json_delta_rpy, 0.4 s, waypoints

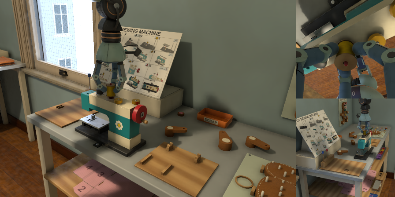R 428 -197 185, -1 0 -100, -87 -49 1, 26, tips 0 -20 145, 17 10 146, -20 11 146. Base. Camera -86 -706 435, 76 53 -37, 59 -81 5

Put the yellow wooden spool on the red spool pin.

{"arm": {"position": {"x": 0.0, "y": 0.0, "z": -0.4}, "grip": 0.30, "thumb": {"thumb_x": 0.0, "thumb_y": -9.0, "thumb_z": 0.6}, "index": {"index_x": 8.1, "index_y": 4.8, "index_z": 0.2}, "middle": {"middle_x": -5.8, "middle_y": 3.2, "middle_z": 0.1}}, "base": {"forward": 0.0, "left": 0.1, "turn_left": 0.0}}
